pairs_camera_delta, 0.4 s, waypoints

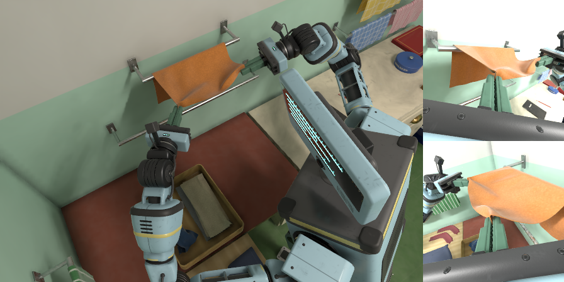R 102 -222 939, -90 44 6, -34 -77 53, 2. L -96 -85 857, 19 -79 58, 98 13 -14, 2. Base. Camera 1220, -3 -55 -83

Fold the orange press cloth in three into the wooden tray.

R: position x=+1 y=-19 z=-73 rotation rx=+0.5 ry=+0.6 rz=-2.1 grip=-2 | L: position x=+12 y=-8 z=-82 rotation rx=-0.8 ry=+0.2 rz=-0.4 grip=-2 | base forward=+0 left=+0 turn_left=+0.0
